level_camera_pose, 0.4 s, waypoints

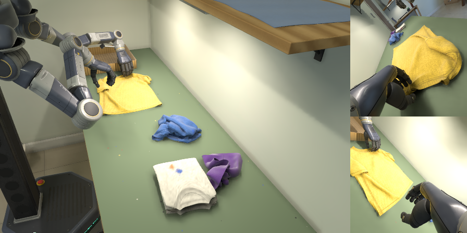R -324 599 1156, 0 100 0, 80 0 60, 36, tips 15 21 124, 21 72 125, 4 72 125, -12 72 122, -27 74 110. L -309 761 1600, 5 100 -9, -48 10 87, 27, tips 15 -26 124, 21 -68 125, 4 -68 125, -13 -66 122, -28 -68 109. Base. Camera 1563, 1 56 83, 100 -1 0
R419650539500600500580500560036t500500500i500500500m500500500r500500500l500500500 L423690650505600491452510587027t500500500i500500500m500500500r500500500l500500500 B500500500

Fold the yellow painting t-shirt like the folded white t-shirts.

Ri500501500 L423689651505600491452510587025t501500501i500501501l500499500
